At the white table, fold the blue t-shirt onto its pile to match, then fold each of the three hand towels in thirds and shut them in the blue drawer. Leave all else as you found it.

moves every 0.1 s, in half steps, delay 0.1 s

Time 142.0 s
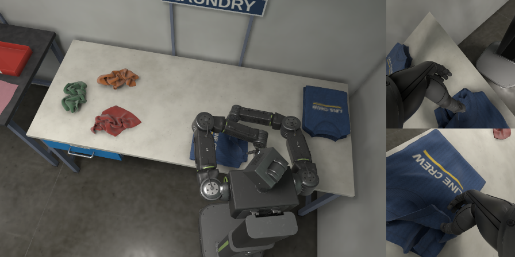C563 R562898448547588491414548516035t513516604i518563605m503563605r489564602l477565592e626830420 L588872400458591508410458509070t513502605i518419605m503420605r489419603l477418589e514805412

R500506497501500498500
hold
hold
hold
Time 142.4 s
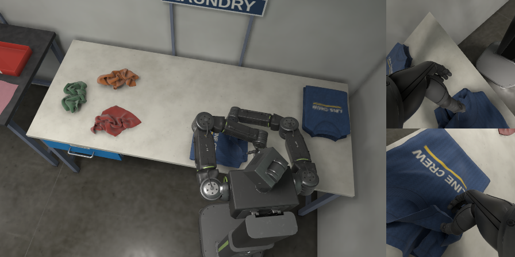C563 R562901448549587491415550517035t513516604i518563605m503563605r489564602l477565592e625831419 L588872400459591508410458509070t513502605i518419605m503420605r489419603l477418589e514805412

R502500497t500501500i500499500r500498500l500498500
R505500496t500506500i500497500m500499500r500495500l500495500
Rt500504500i500496500m500495500l500497500
R505500496t500503500i500498500m500498500r500496500l500496500
R505500496i500499500m500499500l500499500
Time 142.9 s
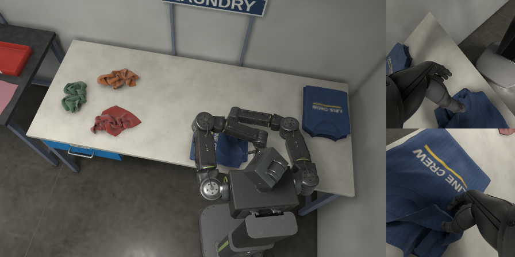C563 R562901448549587491415550517028t513520604i518560605m503561605r489559602l477562592e625831419 L588872400459591508410458509070t513502605i518419605m503420605r489419603l477418589e514805412

R508502496t500503500i500495500m500495500r500496500l500495500
Rt500504500m500495500
R508500496i500495500m500495500r500495500l500495500
R507500498t500504500i500496500m500495500l500496500
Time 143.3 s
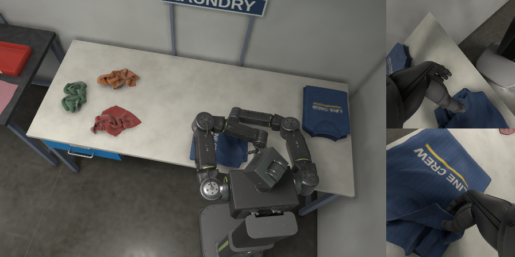C563 R563901448549587491415550517020t513523604i518555605m503556605r489555602l477557592e626831419 L588872400459591508410458509070t513502605i518419605m503420605r489419603l477418589e514805412

R507500498i500497500
Rt500504499m500499499r500496500l500496500
Rt499501500m500499500r500500499l500500499
Rt500503499i500498499m500499500r500496500l500496500
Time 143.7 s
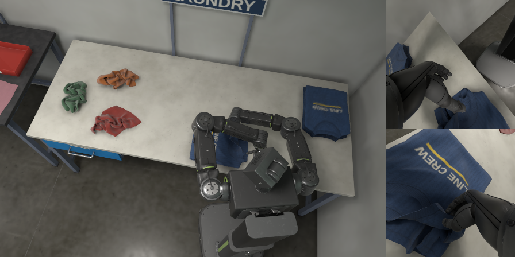C563 R564901448549587491415550517013t513527604i518552605m503553605r489551602l477552592e627831419 L588872400459591508410458509070t513502605i518419605m503420605r489419603l477418589e514805412

Rt500507498i500496499m500498500
Rt500503500i500497500m500497500r500499500l500499500
R502498497t500501500i499500500m500499500r500498500l500498500
Rt501505498i500497499m500498499r500498500
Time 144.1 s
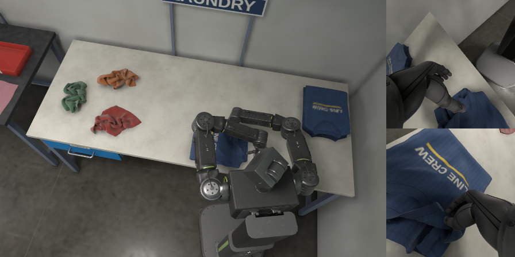C563 R564901448549587491415550517006t513531603i518549605m503550605r489548602l477550592e627831419 L588872400459591508410458509070t513502605i518419605m503420605r489419603l477418589e514805412

Rt501512496i500494498m500497499r500497500l500497500
hold
Rt501508498
Ri499495498m500497499r500499500
R502500497t501508497i499494498r500499500l500499500
Rm501496499r500498500
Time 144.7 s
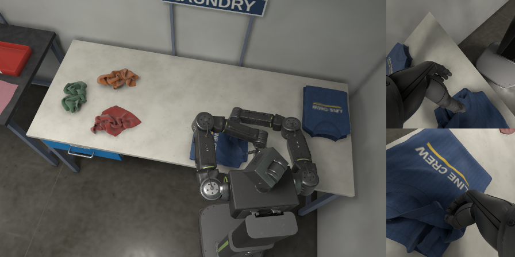C563 R564901448549587491415550517000t513535603i518548604m503549605r489545602l476547592e628831419 L588872400459591508410458509070t513502605i518419605m503420605r489419603l477418589e514805412

hold
Rl501499500
R501498498t501509497i500493498
hold
Rl500499500
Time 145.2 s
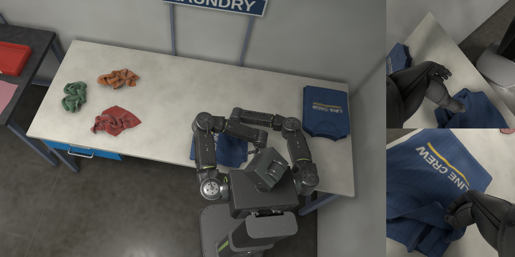C563 R565901447549587491415550517000t513535603i517548605m504548605r489543602l477545592e628831419 L588872400459591508410458509070t513502605i518419605m503420605r489419603l477418589e514805412

Rt501510496m500496498r500499500
Ri500492497
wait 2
R501498498500500503500
R508494499502500511500m500496499
R516488499503500522500
R523484500507500530500
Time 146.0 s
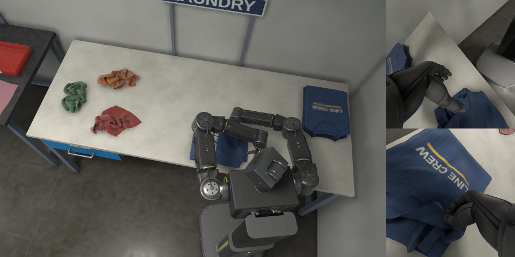C563 R565901448547588491414548517000t514535603i518548605m504548605r489543602l477545592e629831419 L588872400459591508410458509070t513502605i518419605m503420605r489419603l477418589e514805412

R526480499508500536500l500499500
R526480499508500536500
R524480501507500538500
R524482501507500538500
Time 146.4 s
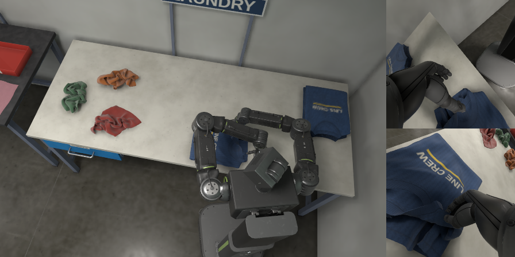C563 R568899448531595494407532518000t514535603i518548605m504548605r489543602l477544592e642832418 L588872400459591508410458509070t513502605i518419605m503420605r489419603l477418589e514805412

R524484501507500538500
R524484501507500538500
R527484500507500538500e563514469
R527492500507500538500
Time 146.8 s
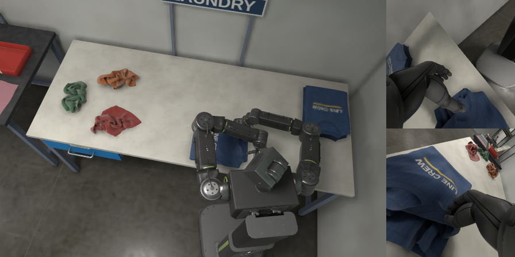C563 R572896449508600498402509519000t514535603i518548605m504548605r489543602l477544592e656836412 L588872400459591508410458509070t513502605i518419605m503420605r489419603l477418589e514805412

R530500500507500538500
R531506498507500538500
R533508500508502539500
R533510500508502539500
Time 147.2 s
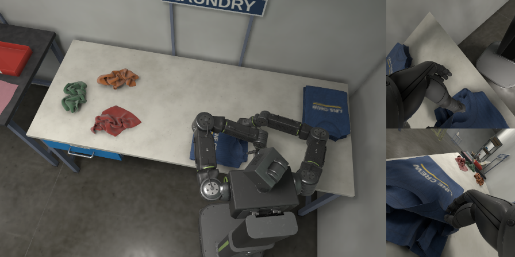C563 R576896449488599502402487518000t514535603i518548605m504548606r489543602l477544592e666840405 L588872400459591508410458509070t513502605i518419605m503420605r489419603l477418589e514805412

R533512500508500539500
R533512500508500539500m500495498
R533514500508500539500
R530516500508502536500
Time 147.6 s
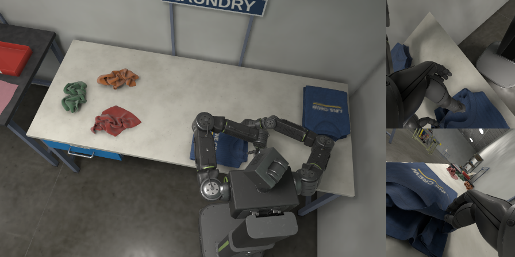C563 R580897449467594506408466517000t514536603i518548605m504548606r489543602l477544592e672848397 L588872400459591508410458509070t513502605i518419605m503420605r489419603l477418589e514805412

R526520499508500533500
R523524500506500532500
R521526498506500532500
R521526498506502532500
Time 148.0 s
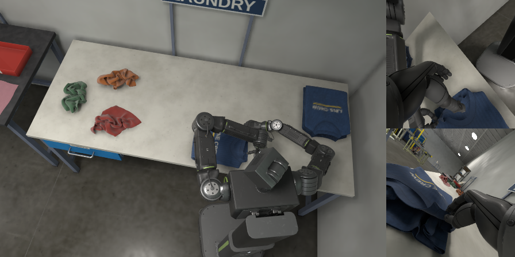C563 R584900450452587509414451516000t514536603i518548605m504548606r489543602l477544592e672855390 L588872400459591508410458509070t513502605i518419605m503420605r489419603l477418589e514805412

R521524498507502530500
R517518498506502522500
hold
hold
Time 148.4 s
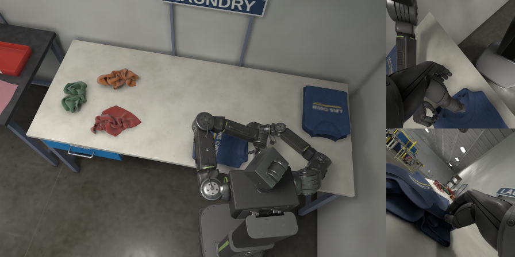C563 R587904450438578512424437515000t514536603i518548605m504548606r489543602l477544592e670864384 L588872400459591508410458509070t513502605i518419605m503420605r489419603l477418589e514805412

hold
hold
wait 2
R494498498
R490500497
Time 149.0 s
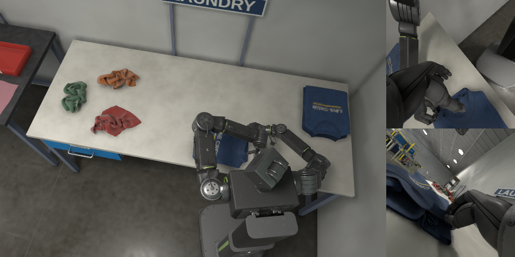C563 R587904450436576512425435515000t514536603i518548605m504548606r489543602l477544592e669865383 L588872400458591508410458509070t513502605i518419605m503420605r489419603l477418589e514805412

R485502496
R485502496i499492497
Rt500506498i499494498m500496498r500501500l500502500
R495498496t499498501i499499500m500500499r500506500l500505500
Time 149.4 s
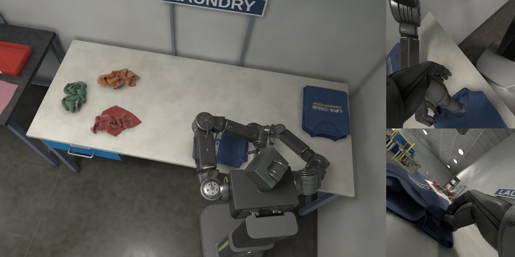C563 R586905450436576512425435515000t514536603i518548605m504548606r489543602l477544592e669865383 L588872400458591508410458509070t513502605i518419605m503420605r489419603l477418589e514805412

Rt499493501i500502500m500502499r500507500l500507500
R501498496t499492502i500503500m500503500r500507500
R502498497t499491501i500505500m500505500r500506500l500506500
Rt500496500i500503500m500503500
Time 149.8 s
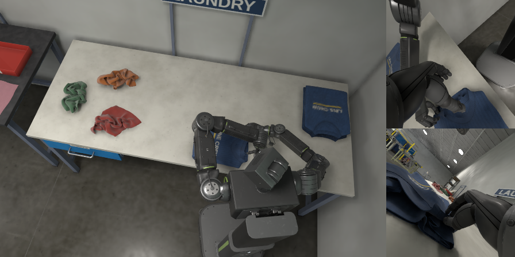C563 R585905449436576512425435515009t513529604i518550605m504550605r489550602l477551592e668866383 L588872400458591508410458509070t513502605i518419605m503420605r489419603l477418589e514805412

R501496498t500495500i500505500m500504500r500505500l500506500
R501496498t500498500i500502500m500502500r500502500l500503500
R501496498t500495500i500505500m500505500r500505500l500506500
R504496498t500498500i500502500m500503500r500502500l500503500
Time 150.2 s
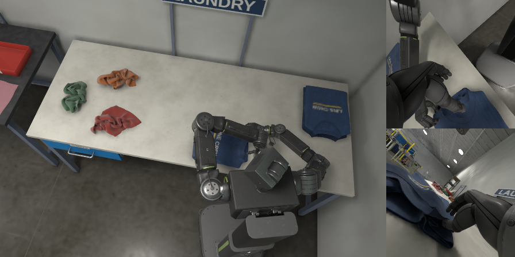C563 R586904449436576512425435515018t512524604i517555605m504555605r489555602l477556592e669865383 L588872400458591508410458509070t513502605i518419605m503420605r489419603l477418589e514805412

R511492496500500497500t500496500i500504500m500504500r500504500l500504500e514484505
R518486493498500493500e522476504
R523482492497500490500t500497500m500502500r500503500l500502500
R527480490498500489500t500498500i500502500m500502500r500502500l500502500
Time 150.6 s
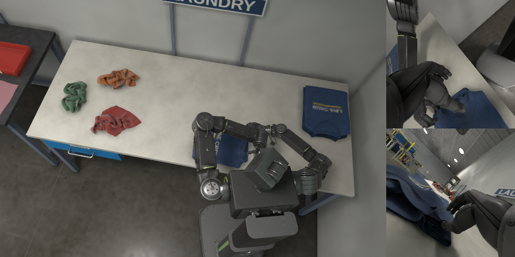C563 R588903449438577512424437515026t512520604i518559605m504559605r489559602l477561592e671864383 L588872400458591508410458509070t513502605i518419605m503420605r489419603l477418589e514805412

R527480490498498489500
R526476492498500489500i500501500m500499500r500499500l500500499
R512466497494504481500i500499500m500499500r500499500l500499500
R497454500492510474500t501501500i500498500m500498500r500499500
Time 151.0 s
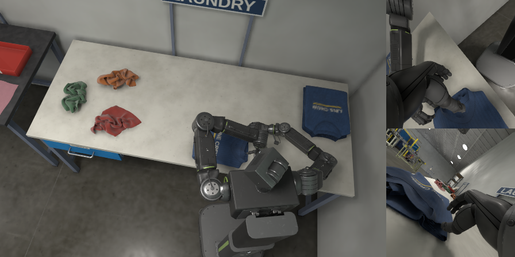C563 R593900448443581511420442516029t512519604i518560605m503560605r489560602l477562591e676859383 L588872400458591508410458509070t513502605i518419605m503420605r489419603l477418589e514805412

R486446502490514467500t501505500m500499500r500499500
R482440501488518466500t500502500i500498500m500499500r500498500l500498500
R480438503488518466500t500503500m500499500e515400554
R479438502488518466500t500507498i500496499m500497499r500498500l500498500e504404555
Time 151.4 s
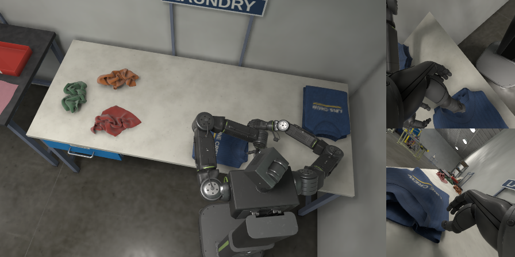C563 R591893449459591510413458525024t513522604i518558605m504558605r489558602l477560592e680848388 L588872400458591508410458509070t513502605i518419605m503420605r489419603l477418589e514805412

R480438503488518466500t500501500i500499500m500499500
R480440503486520465500t500505499i500497500m500499500r500498500l500498500
R479440504488520463500t500498501i500501501m500501501r500499500
R479442504489520464500t500504499i500498499m500498499
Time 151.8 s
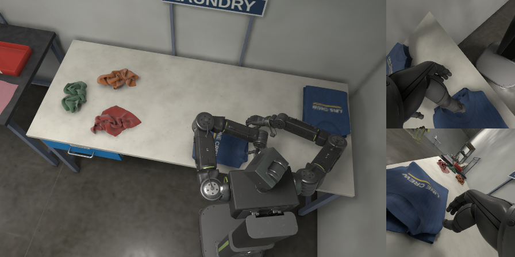C563 R589882449480598506409479537018t513526604i517555605m504557605r489556602l477558592e679832398 L588872400458591508410458509070t513502605i518419605m503420605r489419603l477418589e514805412

R485456504492514474500t500497501i500501500m500499500
hold
Ri500501501
hold
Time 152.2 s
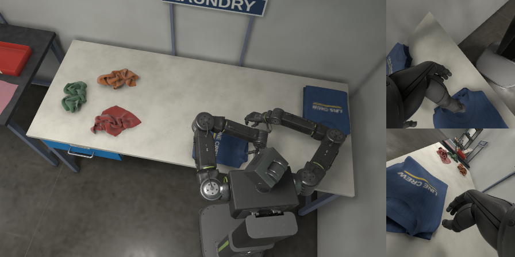C563 R587877450491600504410491543019t513524604i518556605m504556605r489556602l477558592e676828401 L588872400458591508410458509070t513502605i518419605m503420605r489419603l477418589e514805412

hold
hold
B496501497
B484504490
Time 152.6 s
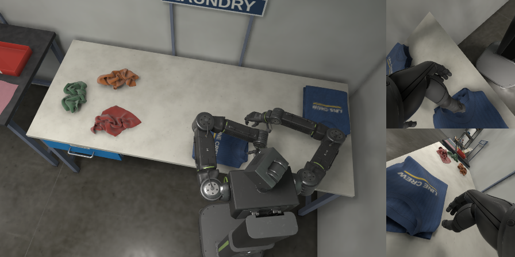C563 R588877450492600504410491543020t513523605i517556606m504556605r489556602l477558592e676827402 L588872400458591508410458509070t513502605i518419605m503420605r489419603l477418589e514805412

B468508480
B457511473
B455511471
L498498493 B462509476
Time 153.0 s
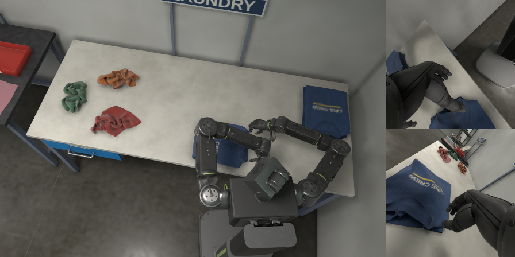C563 R593877435492600504413491549020t513523605i517556606m504556605r489556602l477558592e678827385 L590872385459591511410458514070t513502605i518419605m503420605r489419603l477418589e517805403

B476505486
hold
hold
hold
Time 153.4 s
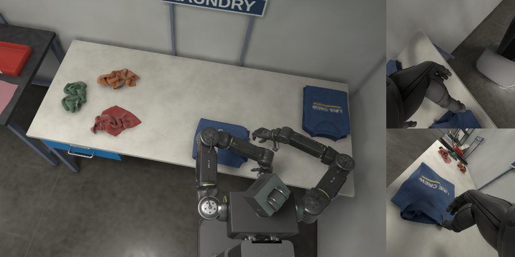C563 R595877425492600505415491552020t513523605i517556606m504556605r489556602l477558592e679828369 L591872376460591512411458517070t513502605i518419605m503420605r489419603l477418589e519805395

hold
hold
hold
hold
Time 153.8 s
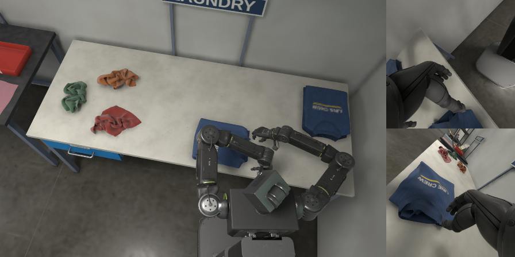C563 R596877426492600505415491551020t513523605i517556606m504556605r489556602l477558592e679827370 L591872376459591512411458517070t513502605i518419605m503420605r489419603l477418589e519805395

hold
R488506509500498500500 L480506513502486497500t500498500i500502500m500501500r500502500l500501501
R479510514500498497500 L462514521505472494500t500496500r500503500l500503501
R470514520500496497500 L444518531506460489500t500499500m500502500r500501500l500501501
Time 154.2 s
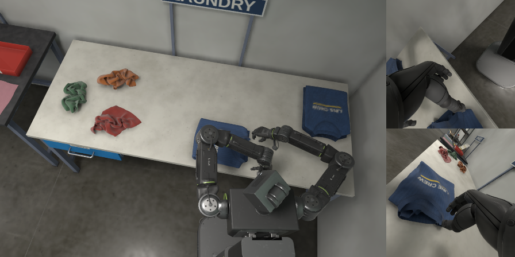C563 R595878427492600504415491551020t513523605i517556606m504556605r489556602l477558592e679828370 L590873378460591511410458514068t513501605i518420605m503420605r490420602l477419590e518805395

R466516525500496497500t500499500l500501500 L438522536507456488500t500499500i500501500m500501500r500503500l500503501
R468518526500494497500 L436522539507456488500t500491501i500505501m500503500
R470518527i500501500r500501500 L438524539507456488500t500496500i500504500m500505500r500504500
R471518526500494497500 L438522539508454489500i500503500l500499500
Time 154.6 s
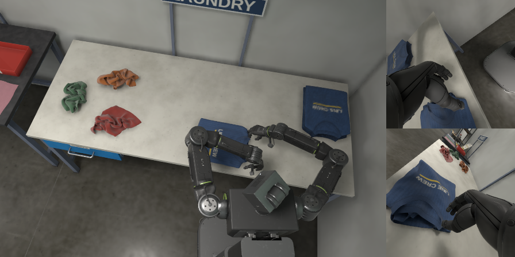C563 R590880431494600503413493549021t513523605i517556606m504556605r489556602l477558592e674829374 L581876383464593505407464491059t513495605i518424606m504423605r490423602l477425592e506807394

R469518524 L440522537508454489500t500500499i500502499m500504500r500504500l499500500
R468518526500496497500 L440522537508454489500t500501500i500499500m500501500
R468518526500496497500m500501500 L438524539506456489500t500493500i500503500m500503500r500504500l500503500e428518476
R468518526500496497500 L438524539506456489500t500497500i500504500m500503500
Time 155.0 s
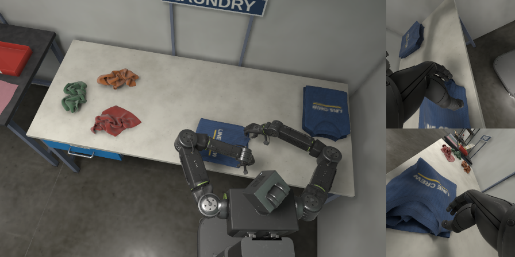C563 R585884435495600502412494547021t513522605i518557606m504556605r489557602l477559592e668831379 L572880389469595501410471466056t513495605i518426606m504427605r490427602l477426592e494810391

R469518524500494497500t500499500 L438524539506456489500t500495500i500503500m500501500r500503500l500503500
R471518526 L440522537508454489500t500500499m500502500
R471516526501494498500 L438522536508454489500t500499500i500501500m500501500r500503500l500502500
R471516526 L438522536508454489500t500491499i500506499m500504499l500502500
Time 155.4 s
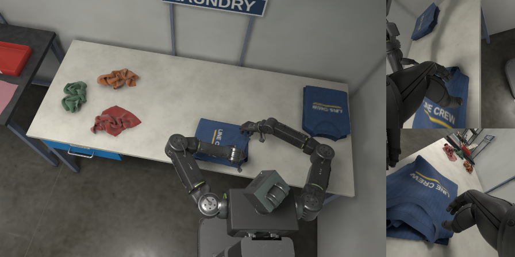C563 R581887440496600502410496544023t512522605i518557606m504557605r489557602l477559592e661833382 L562884396476597497420478444048t513490604i518429606m504429605r490431602l477430592e483813386

R469518524500496497500i500501500r500501500l500501500 L438524539508454489500t500496500i500504500m500505500r500503500l500503500
R468518526500496497500 L438524539508456489500i500501500m500501500
R470518527500496497500 L440522537508456489500t500494499i500504500m500503500r500503500l500503500
R471518526501494498500 L440522537508456489500t500499500i500502500l500501500e455520464
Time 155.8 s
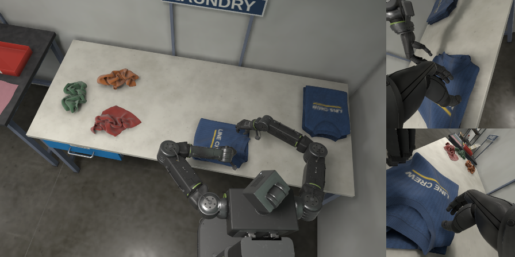C563 R576890444497600501409497542023t512522605i518557606m504557605r489558602l477559592e654834385 L552888402483598496435485425040t513485604i518433605m504433605r490434603l477433592e474818380

R471518526t500499500m500501500 L440522537506454489500t500498500m500501500r500504500l500503500e461520466
R471518526500496497500 L440524537506454489500t500492499i500505500m500503500e465520466
R471518526500496497500l500501500 L440522537508454489500t500498500i500505500m500504500r500504500l500504500e471520468
R471516526500496497500 L441524536508454489500m500505500
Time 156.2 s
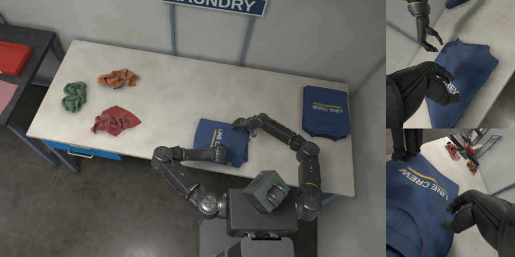C563 R571893449498600500408498539024t512521605i518558606m503558605r489558602l477559592e646837388 L543892408490599495456492411029t513479604i518438605m504436605r490438603l477436592e467822374

R469518524500494497500 L440522537508454489500t500499500m500501500r500503500l500503500
R471516526 L441524536508454489500t500501500i500502500m500501500
R472518524501496498500 L444524535507458490500t500498500i500502500m500501500
R481524516 L459528524505470494500t501490498i500506499m500504499
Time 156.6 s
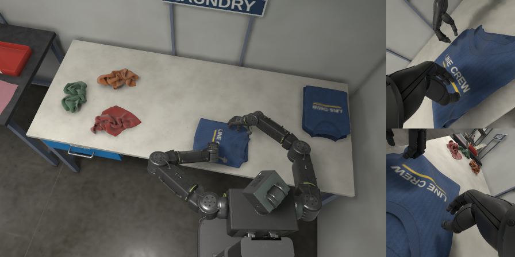C563 R566896453500600499407500537024t512521605i518558606m503558605r489558602l477560592e636838390 L533896414498600498479498402027t513479604i518441605m504439605r490441603l477439592e462825369

R490532507501498498500 L478532513t500501500i500501500m499500500
R499538502 L492538504501492498500t500494499i500504499m500502500
R501540498 L500540500t499505502i500498501m500501501
R502538497 L502540497
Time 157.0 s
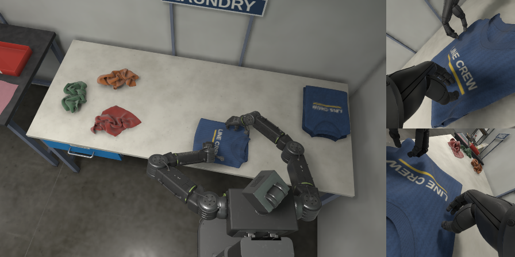C563 R564902455500600500407501536024t512521605i518558606m503558605r489558602l477560592e628841389 L529902417500600499490499401019t513475604i518445605m503442605r490441603l477439592e461829367

R501538496 L502538497t500505501
R501532496 L502532497t500502500i500499500
R502522497 L501524498
R502516497 L501518498e505502506
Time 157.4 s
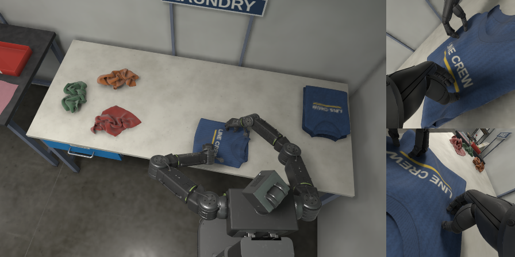C563 R564907455501600500407501536024t512521605i518558606m503558605r489558602l477560592e625843389 L529907417500600500490500401024t513479605i518442606m503442606r490441603l477439592e462832367

R502514497 L501514498
R502514497 L501512498
R502512497 L502512497
R502508497
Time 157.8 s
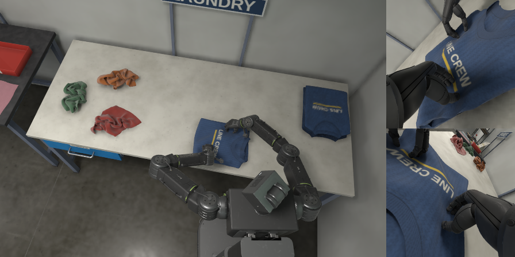C563 R564910455500600500407500536024t512521605i518557606m503558605r489558602l477560592e624845388 L529910417500600500490500401025t513480605i518442605m503442606r490441603l477439592e463832368

Ri500501499 L501506498
Li500499500m500499500
hold
R501504498
Ri500501501 L501504498
